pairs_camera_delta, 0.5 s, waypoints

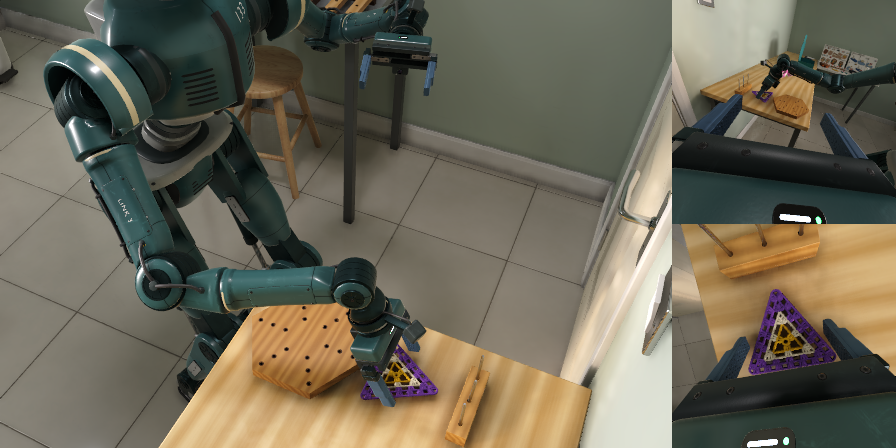R 106 244 1140, 38 75 55, -42 66 -62, 103. L 111 -262 1293, -19 80 -57, -98 -13 15, 110. Base. Camera 1834, 0 -68 -73

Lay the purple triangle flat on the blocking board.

R: position x=+0 y=+2 z=+2 rotation rx=+0.0 ry=+0.1 rz=+0.0 grip=-15 | L: position x=+0 y=+0 z=+0 | base forward=+0 left=+0 turn_left=+0.0
